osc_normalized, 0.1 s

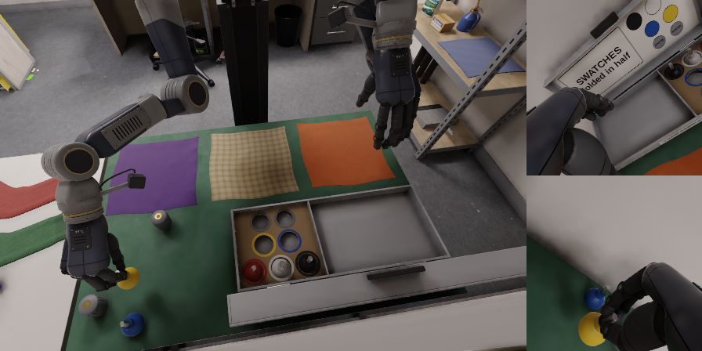R 649 -337 103, 18 0 -98, 98 1 18, 3, tips 15 36 124, 23 54 125, 6 53 125, -10 42 57, -22 41 52. L 458 211 254, 0 0 -100, -100 0 0, 96, tips 15 12 123, 21 -106 124, 4 -106 125, -13 -107 122, -28 -104 102. Base. Camera 798 -57 638, -53 7 -84, 14 99 -1

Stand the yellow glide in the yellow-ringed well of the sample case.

[-0.027, 0.073, 0.030, 0.006, -0.001, 0.007, 1.00, -0.004, 0.009, -0.005, 0.000, 0.000, 0.000, 0.000, 0.000, 0.000, 0.000, 0.000, 0.000, 0.000, 0.000, 0.000, 0.000, 0.000, 0.000, 0.000, 0.000, 0.000, -1.00, 0.000, 0.000, 0.000, 0.000, 0.000, 0.000, 0.000, 0.000, 0.000, 0.000, 0.000, 0.000, 0.000, 0.000, 0.000, 0.000, 0.000, 0.000]
